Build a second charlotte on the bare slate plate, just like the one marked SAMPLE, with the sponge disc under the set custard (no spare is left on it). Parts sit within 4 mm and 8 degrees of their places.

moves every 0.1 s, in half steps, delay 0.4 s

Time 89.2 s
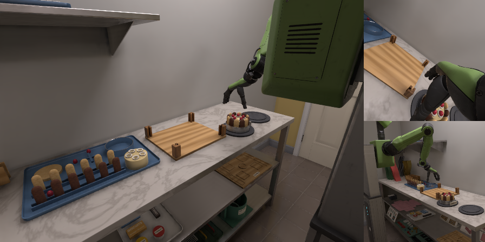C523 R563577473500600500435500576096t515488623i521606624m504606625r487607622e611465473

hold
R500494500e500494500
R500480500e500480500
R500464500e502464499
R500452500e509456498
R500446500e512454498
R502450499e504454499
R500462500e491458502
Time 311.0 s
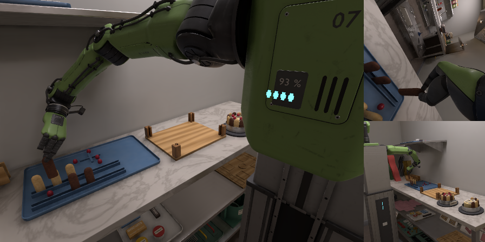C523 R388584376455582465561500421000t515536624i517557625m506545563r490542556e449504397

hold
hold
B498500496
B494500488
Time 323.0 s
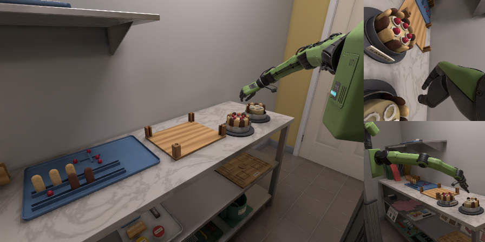C523 R598595549491581558401501483006t515532624i516562625m507544574r490540566e638522466

R497500500 B527501565
R496500498 B528502570
B530502575
B532502578
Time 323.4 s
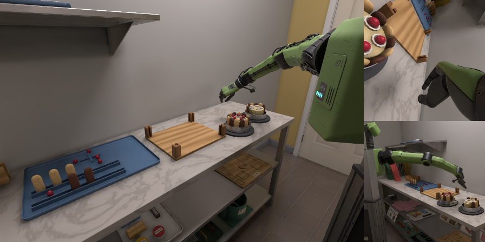C523 R561595547483581556405501470006t515532624i516562625m507544574r490540566e613522470

R499498498 B533502580
B533503583
R500498497500498500500 B534503584
B534503583
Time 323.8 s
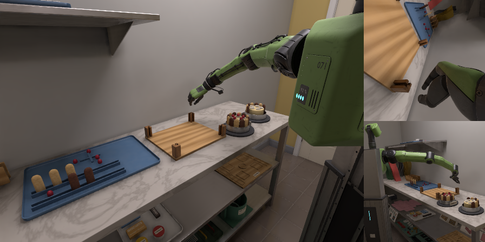C523 R507596535472581551413501451006t515532624i516562625m507544574r490540566e574522470

B534503582
B533503582
B532503579
B531503576
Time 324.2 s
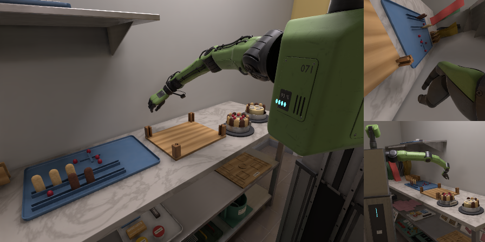C523 R448596506460581543428501431006t515532624i516562625m507544574r490540566e529522460

B530502572
B528502568
R501498502500500500500 B526502564
B524502558
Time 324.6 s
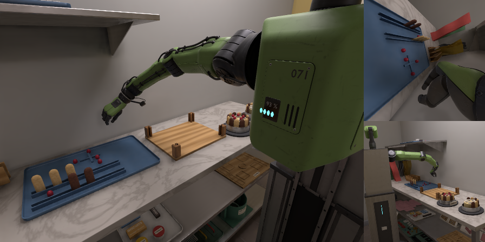C523 R398596464451581531447501415006t515532624i516562625m507544574r490540566e488522439

R501498502 B521502551
B518501545
R502498503 B516501539
B513501532
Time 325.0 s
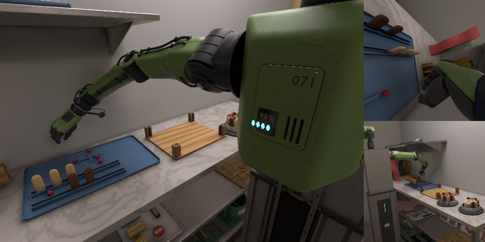C523 R365596420446581521466501406006t515532624i516562625m507544574r490540566e458522414

R501500502 B509501524
B506501516
R502500506 B503501508
hold
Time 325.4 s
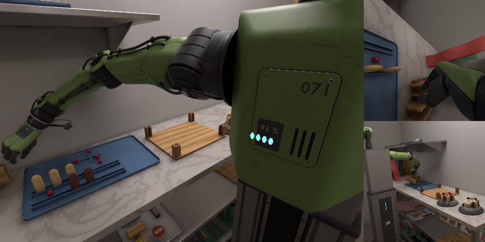C523 R349595387443581513479501402006t515532624i516562625m507544574r490540566e441522394

hold
hold
hold
R513502507502492499500t500495500i499505500 B500500500
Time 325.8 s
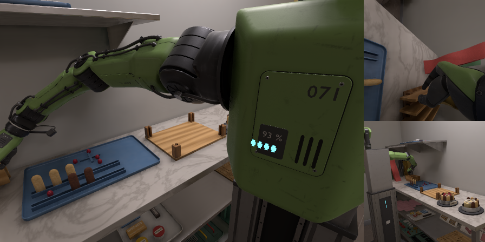C523 R344596375443581510484501401006t515532624i516562625m507544574r490540566e436522386

R528506519500480497500
R549510532499470496500
R567510542499460496500
R584512548500452497500
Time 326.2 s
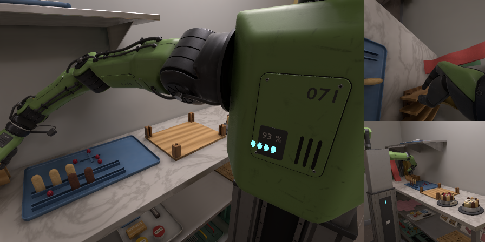C523 R344595376443581510484501401006t515532624i516562625m507544574r490540566e436522386

R598512552500448497500
R608512555499446498500
R608510552497450500500
R596508543497456500500
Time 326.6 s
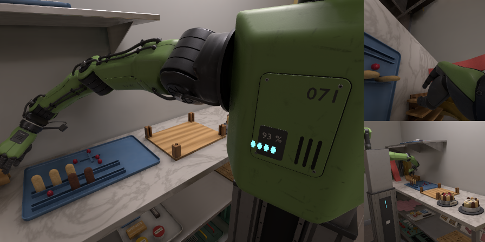C523 R353597382444583498505501400014t515527624i515567625m507544574r490540566e438525388

R579506534498464501500
R554504523500476500500
R534502514499486498500
hold
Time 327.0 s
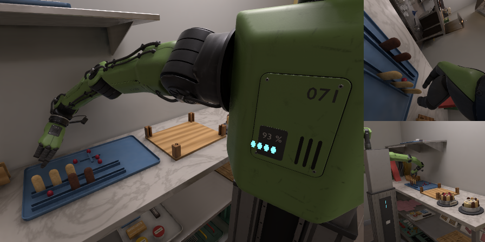C523 R375600392448582477542501409014t515527624i515567625m507544574r490540566e443529392

R506500501500498500500
hold
hold
hold
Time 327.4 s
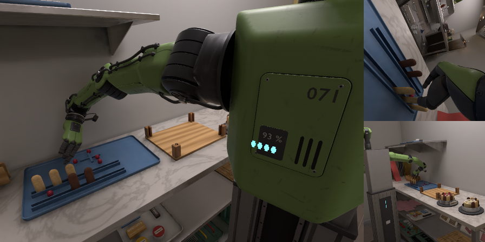C523 R387601398453582467558500419014t515527624i515567625m507544574r490540566e445531395

hold
R499498498
hold
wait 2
R501494502
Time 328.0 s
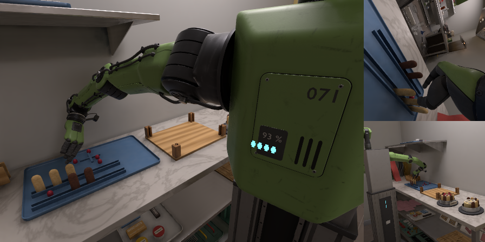C523 R388601398454582466559500419014t515527624i515567625m507544574r490540566e446531395

R501490504500498500500
hold
hold
hold
R502504499
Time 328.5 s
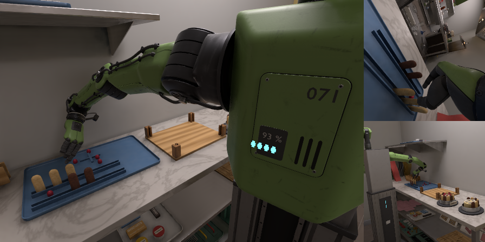C523 R388600398454582466559500419014t515527624i515567625m507544574r490540566e445530395

R502518499e500518500
R500532500e500536500
R498540501e499544498
R497532500e499534498
R500518500e500520500
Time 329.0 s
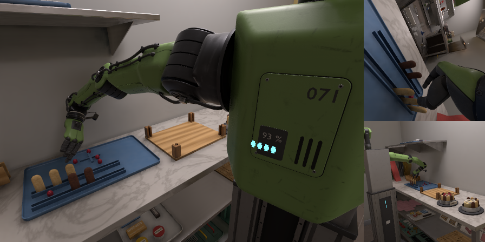C523 R388600398454582466560500420014t515527624i515567625m507544574r490540566e445530395

hold
hold
hold
hold
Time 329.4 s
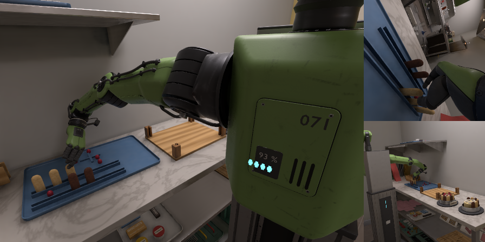C523 R388608398454582466560500420014t515527624i515567625m507544574r490540566e445538395

Rt500501500i500498500
Rt500504500i501495500
Ri501495500
Rt500504500i501494500
Rt500503500i500495500
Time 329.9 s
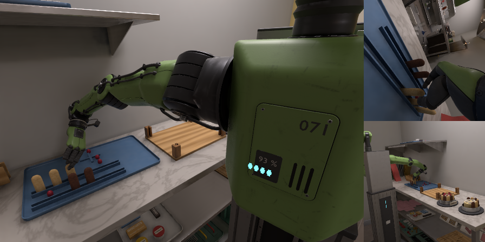C523 R388608398454582466560500420014t515527624i515567625m507544574r490540566e445539395

Rt500503500i500495500
Rt500503500i500495500
Rt500503500i501494500
Rt500504501i501494500
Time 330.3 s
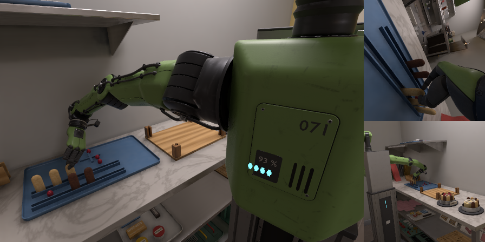C523 R388608398454582466560500420006t515531624i516561626m507544574r490540566e445539395

Rt500502499i501496498
Rt501507498i501493497m500500498r500500498
Rt501510496i501491496m500500497r500500497
Rm500500497
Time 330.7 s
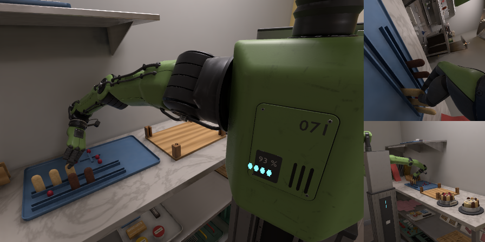C523 R388608398454582466560500420002t515533624i516556626m507544574r490540566e445539395

Rt501511497i501490497m500500497r500500497
Rm500500497r500500497
Ri502490496m500500497
Rm500500497r500500497
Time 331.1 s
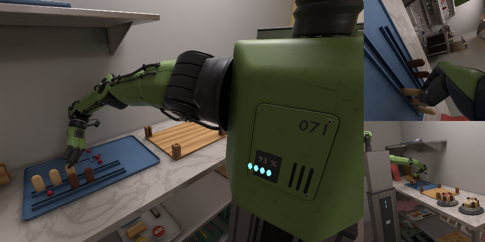C523 R388608398454582466560500420000t515534624i516555626m507544572r490541564e445539395

hold
Rm500500497r500501497
R500498500
R500490500e500488500
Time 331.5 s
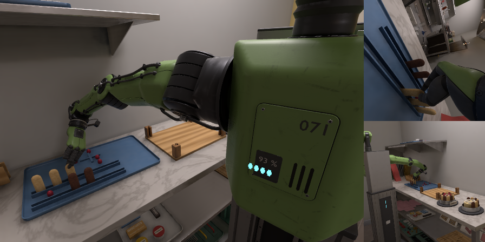C523 R388608398454582466560500420000t515534624i516555626m507544568r490541561e445539395

R499474498m500500497r500501498e500474500
R500458497e499462498
R502448499e499456498
R502444499e499452498
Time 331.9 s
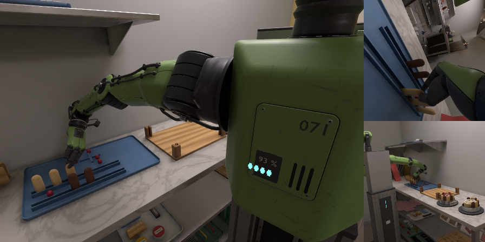C523 R388608398454582466560500420000t515534624i517555625m507544565r490541558e445539395

R502448499e499454498
R502452499e500454500
R503454500e500456500
R503454500e500456500
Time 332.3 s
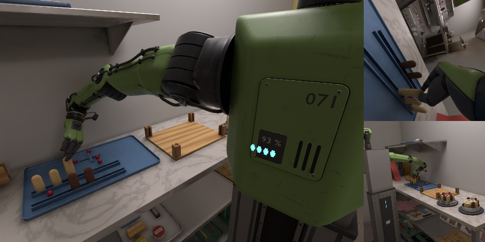C523 R388598398454582465560500420000t515534624i517555625m507544563r490542556e445531395

R502454499e500456500
R502458499e500456500
R502468499t502510497i501490497m500501500r500501500e502460503
Re501478502
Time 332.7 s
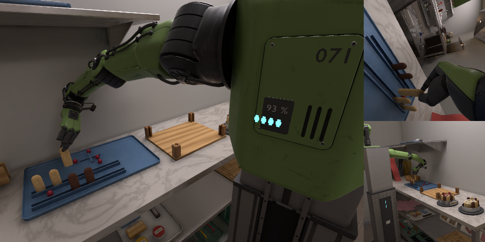C523 R388588398454582465560499420000t515534624i517555625m507544563r490542556e445521395

R502496499
hold
hold
hold
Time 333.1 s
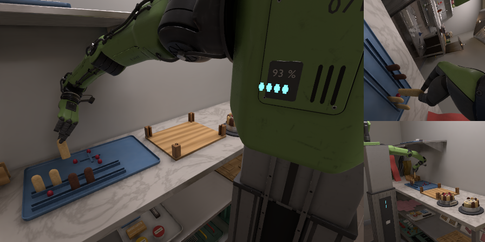C523 R388580398454582466560500420000t515534624i516555626m507545563r490543556e445512395

hold
B498500496
B493500488
B487500477
R505500506 B481501467
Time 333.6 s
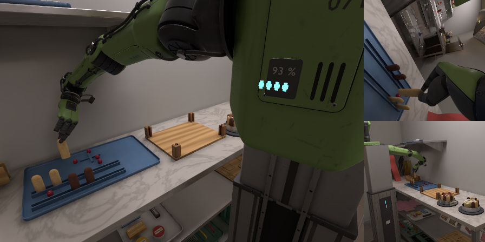C523 R388580398454582466560500420001t515534624i516555626m507545563r490543556e445511395

B476501458
B471501450
B466502443
R503498500 B462502435
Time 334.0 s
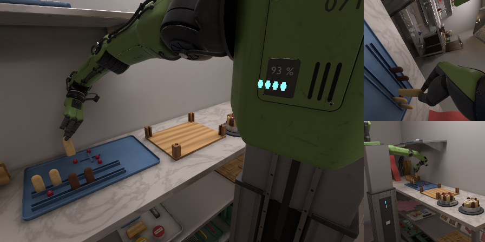C523 R392580405453582468557500418001t515534624i516555626m507545563r490543556e450511400

B459503430
R505498503500502500500 B457503425
B455503422
B454503420
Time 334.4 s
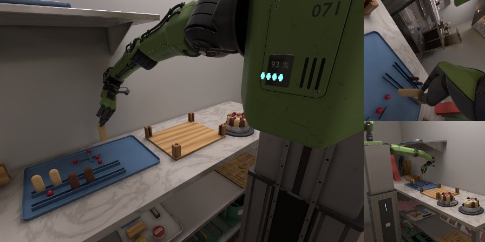C523 R415581437449582475544500410001t515534624i516555626m507545563r490543556e471511423

B453504418
B453504419
B455503423
B458503427
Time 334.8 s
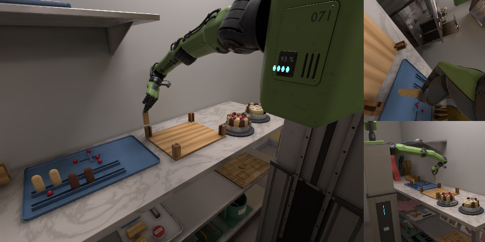C523 R457581476444582487523500403001t515534624i516555626m507545563r490543556e508511450

B460503430
B463503437
R498498497 B467502444
B472502453
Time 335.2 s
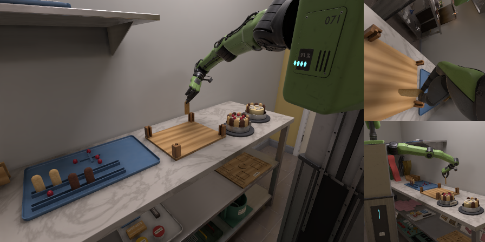C523 R511581507443582500499500400001t515534624i516555626m507545563r490543556e554511469

B477501461
R493498498 B483501470
R493498498 B489501480
B495501489
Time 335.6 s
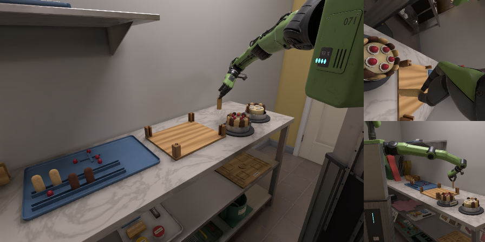C523 R560580522444582512479500402001t516534624i516555626m507545563r490543556e594511477

R493500498 B499501489
B500501476
R502500499 B500501457
B500501444
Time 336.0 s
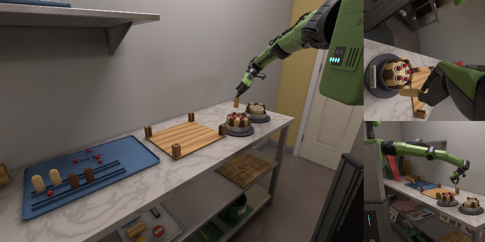C523 R583580526445582517470500405001t516534624i516555626m507545563r490543556e614511477

R510500502 B500501441
R503500500 B500501447
B501501462
R494498499500498500500 B501501481
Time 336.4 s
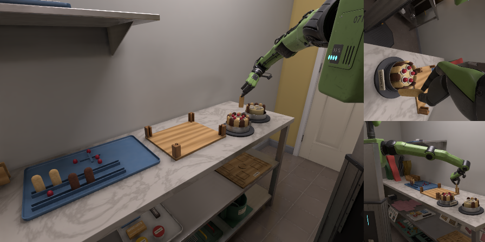C523 R593580527447582521464500407001t516534624i516555626m507545563r490543556e623510477

R493498501
hold
hold
R500500500
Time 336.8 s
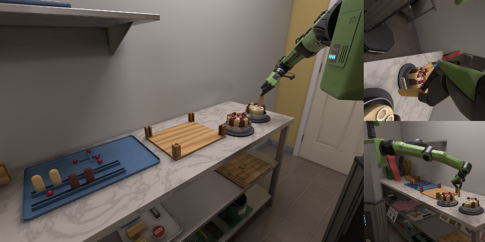C523 R622580529450582529450500413001t516534624i516555626m507545563r490543556e642510475

R500500500
hold
hold
R489502509500508500500 B500500500
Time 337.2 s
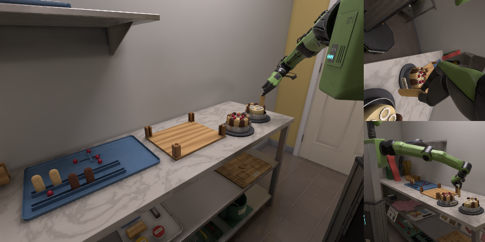C523 R623580529450582529450500414001t516534624i516555626m507545563r490543556e643510475

R478502517498516501500
R464504529497526500500
R456506538497532500500
R456506538497532502500
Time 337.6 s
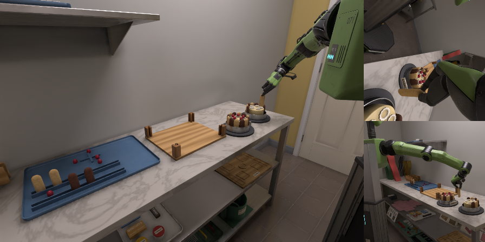C523 R622580529451582529449500414001t516534624i516555626m507545563r490543556e642510475

R462506533497528502500
R475504523498520501500
R486502514500512500500
R494502505
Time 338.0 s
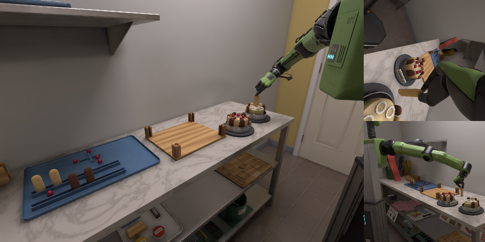C523 R614582536457583536434498425001t516534624i516555626m507545563r490543556e641511475

hold
R500500500501500502500
hold
hold
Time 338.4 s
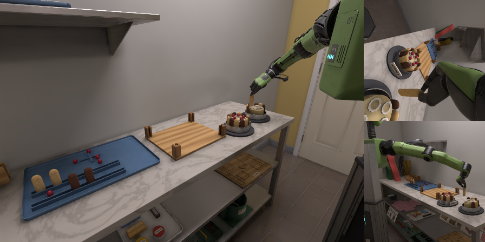C523 R610582540461583540424497435001t516534624i516555626m507545563r490543556e640511475

hold
R500508500e500510500
R500524500e500526500
R500538500e500538500
R500538500e500538500
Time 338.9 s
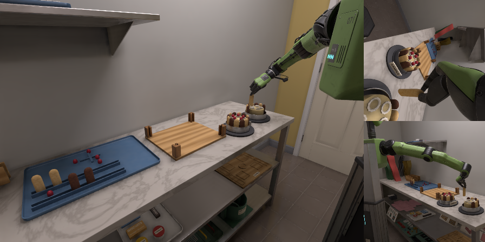C523 R610583540461582541424497435001t516534624i516555626m507545563r490543556e640511475

R500526500e500528500
R500510500
hold
hold
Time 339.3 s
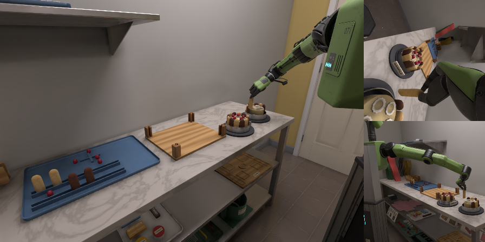C523 R610588540461582541424497435001t516534624i516555626m507545563r490543556e640516475

hold
hold
R504510502502504499500
R510518502503506498500
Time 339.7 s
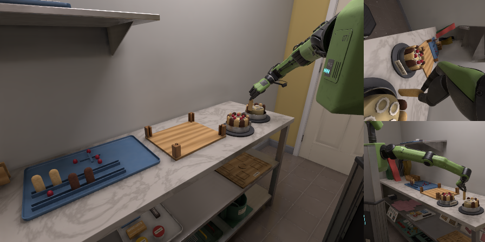C523 R610591540461582541424497435001t516534624i516555626m507545563r490543556e640520475

R512518503504506499500
R510514502504506499500
R504508502
hold
R500500500
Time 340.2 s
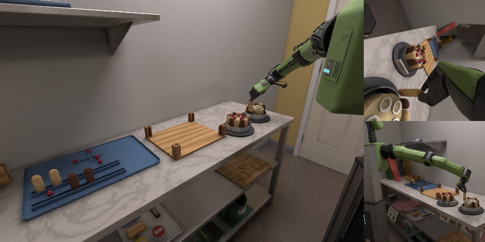C523 R611593541463582543423498436001t516534624i516555626m507545563r490543556e640520475

hold
hold
R500510500e500512500
R499526498e500528500
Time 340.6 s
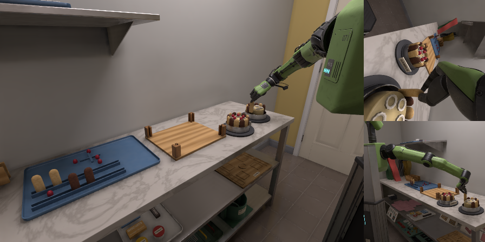C523 R612595542464582545421499438001t516534624i516555626m507545563r490543556e641521474

R500540500e500538500
R500544500e500544500
R500538500e498542501
R500524500e498528501
hold
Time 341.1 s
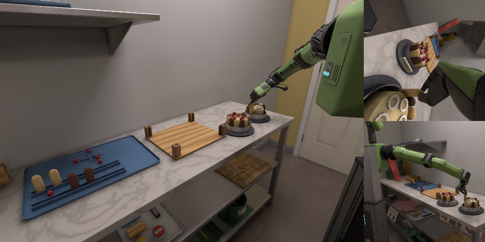C523 R612597541464582545421499438001t516534624i516555626m507545563r490543556e641524474

hold
hold
hold
hold
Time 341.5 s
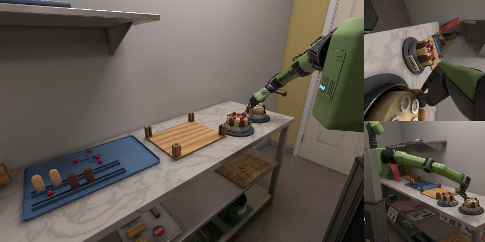C523 R612605542464582545421499438001t516534624i516555626m507545563r490543556e641532474

Rt501506498i501495498
Rt500501500i500499500
Rt500499500i500501500
Rt500497500i500502500
Rt500496500i499503500
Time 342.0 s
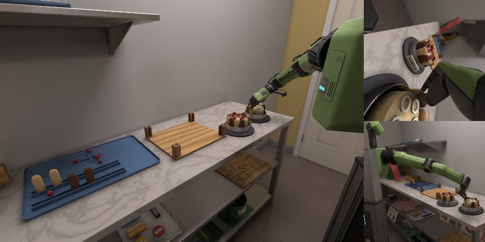C523 R612605542464582545421499438001t516534624i516555626m507545563r490543556e641532474

Ri499503500
Rt500499500i499505500m500500502r500499502
Rt500502500m500501504r500498506
Rt500502500m500499504r500497507
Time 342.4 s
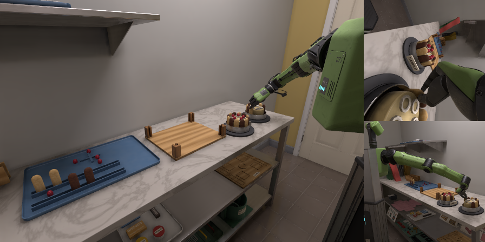C523 R612605542464582545421499438004t515532624i516557626m507545563r490543556e641532474

Rm500498507r500498506
Rr500499504
Rm499501504r500500503
Rm499500502
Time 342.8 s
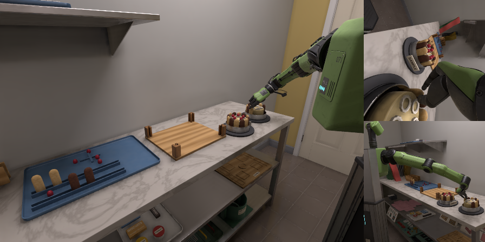C523 R612605542464582545421499438008t515531624i515561626m507545566r490542560e641532474

Rm500500502
Rm500500502
R499496498m500500502
R499482498e500484500
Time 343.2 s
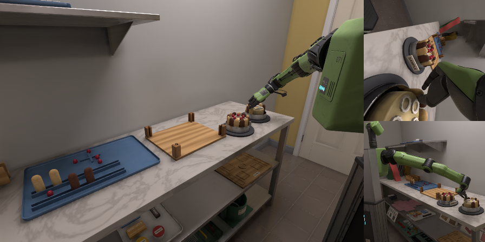C523 R612605542464582545421499438006t515532624i515562626m506544572r490540565e641532474

R500466500e500466500
R500456497e500456500
R500460497e500460500
R500470497e500470500
hold
R500498500
